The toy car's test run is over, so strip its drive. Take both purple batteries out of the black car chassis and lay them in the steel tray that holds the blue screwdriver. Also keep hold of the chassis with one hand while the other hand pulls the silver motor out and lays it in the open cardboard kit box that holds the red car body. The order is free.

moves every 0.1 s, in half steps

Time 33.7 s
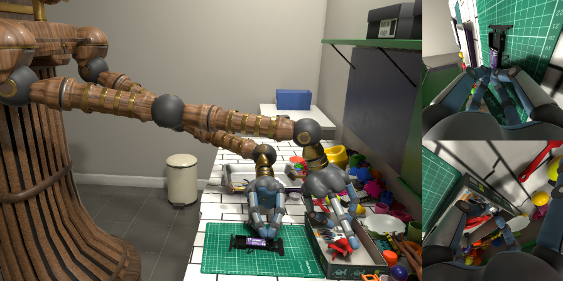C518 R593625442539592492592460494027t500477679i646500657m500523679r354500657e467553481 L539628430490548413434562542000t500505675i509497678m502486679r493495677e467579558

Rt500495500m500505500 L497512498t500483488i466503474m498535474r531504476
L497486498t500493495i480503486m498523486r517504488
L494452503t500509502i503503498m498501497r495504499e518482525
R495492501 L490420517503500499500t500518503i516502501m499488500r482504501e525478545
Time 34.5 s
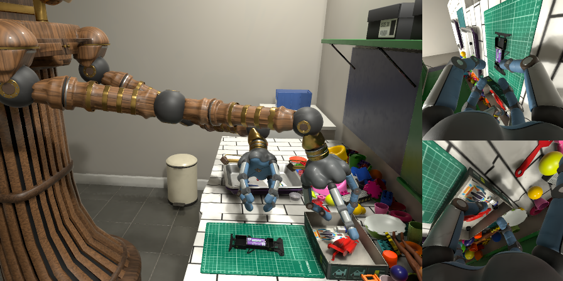C518 R591618441538592493592462494037t500471679i646500657m500528679r354500657e467550486 L535613446491554416434560545049t500535679i534500679m500466679r466500678e473579584

R428472476502502513500e497492533 L473482605509502501500e494514594
R410496472504502516500 L473482605509502501500e491508590
R403506468505504519500 L475482606506502501500e491504587
R403510468502504520500 L476484604506502501500
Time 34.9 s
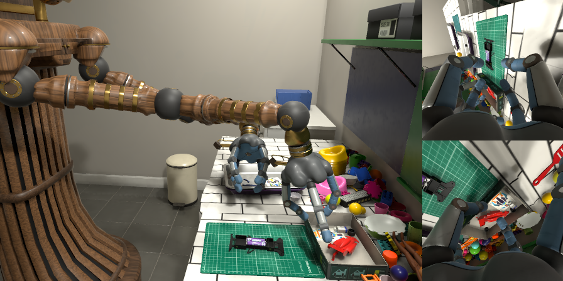C518 R570615435527596495596473491037t500471679i646500657m500528679r354500657e465550497 L529608472492559419434558549059t500540679i540500679m500461679r460500679e471582607

R403510468502502520500 L476482604509502501500
R403510468504502521500 L475482606509502501500
R402510466504504521500e498510499 L475482606509502501500e479494576
R403512468504504521500e498510499 L474482603509502501500e480490574
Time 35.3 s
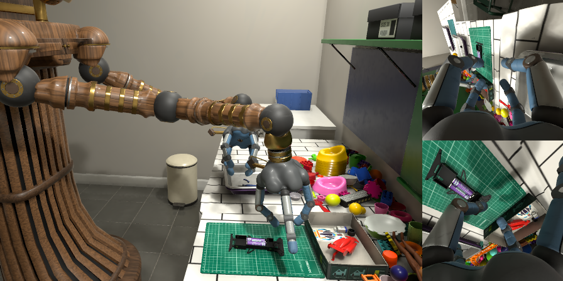C518 R549617428514599498598486488037t500471679i646500657m500528679r354500657e463553502 L524604495492563423435555552060t500540679i540500679m500461679r460500679e466582626

R412510472503502518500e499512495 L476482604509502501500e477490570
R425510474502502517500e499514490 L476482604509502501500e474492568
R439514478503502515500 L476480604509502501500e471490564
R454518484503502511500 L474482603509502501500e470490563
